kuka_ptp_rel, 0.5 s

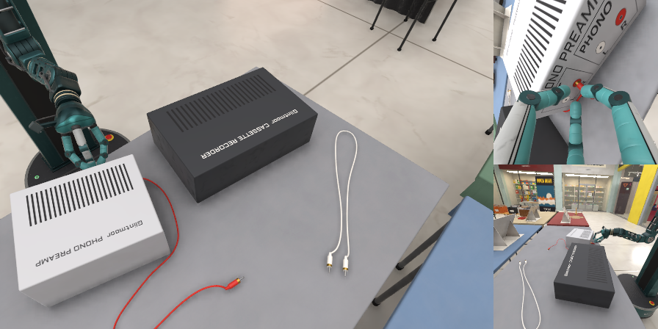R joints -1 4 103 -44 -26 -138, 608 -55 891, 70 -21 -68, -65 20 -73, 20, tips 0 -19 153, 15 9 153, -16 9 153. Torso joints 660. Base. Camera 1225 -157 1563, -40 46 -79, 70 71 6

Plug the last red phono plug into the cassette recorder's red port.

PTP_REL {A1 -4.67, A2 10.95, A3 9.79, A4 17.85, A5 -30.27, A6 -20.96}
GRIP(23.8)
SET_thumb({thumb_x 0.0, thumb_y -1.6, thumb_z 0.1})
SET_index({index_x 1.7, index_y 1.2, index_z 0.0})
SET_middle({middle_x -1.0, middle_y 1.3, middle_z 0.0})
